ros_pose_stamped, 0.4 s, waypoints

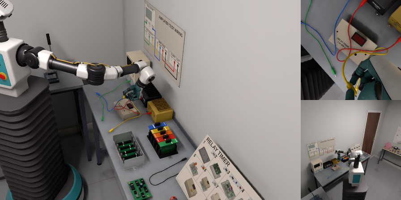R 212 -592 195, -52 75 -41, 51 -12 -85, 1, tips 17 35 106, 19 58 107, 6 44 66, -10 42 59, -21 41 53. Base. Camera -1124 -1164 1207, 78 23 -58, 31 -95 3
pose: {position: {x: 0.2120, y: -0.5921, z: 0.1946}, orientation: {x: -0.745, y: -0.389, z: 0.065, w: 0.538}}
gripper: {position: 0.0013}
thumb: {thumb_x: 0.0174, thumb_y: 0.0351, thumb_z: 0.1059}
index: {index_x: 0.0188, index_y: 0.0585, index_z: 0.1073}
middle: {middle_x: 0.0064, middle_y: 0.0444, middle_z: 0.0661}
ring: {ring_x: -0.0100, ring_y: 0.0416, ring_z: 0.0588}
little: {little_x: -0.0213, little_y: 0.0405, little_z: 0.0534}
base: {forward: 0.0000, left: 0.0000, turn_left: 0.000}

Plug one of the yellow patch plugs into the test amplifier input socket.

pose: {position: {x: 0.2466, y: -0.5797, z: 0.2201}, orientation: {x: -0.669, y: -0.572, z: 0.045, w: 0.473}}
gripper: {position: 0.0000}
thumb: {thumb_x: 0.0177, thumb_y: 0.0371, thumb_z: 0.1047}
index: {index_x: 0.0183, index_y: 0.0559, index_z: 0.1058}
middle: {middle_x: 0.0064, middle_y: 0.0444, middle_z: 0.0663}
ring: {ring_x: -0.0101, ring_y: 0.0421, ring_z: 0.0583}
little: {little_x: -0.0211, little_y: 0.0405, little_z: 0.0529}
base: {forward: 0.0000, left: -0.0002, turn_left: 0.000}
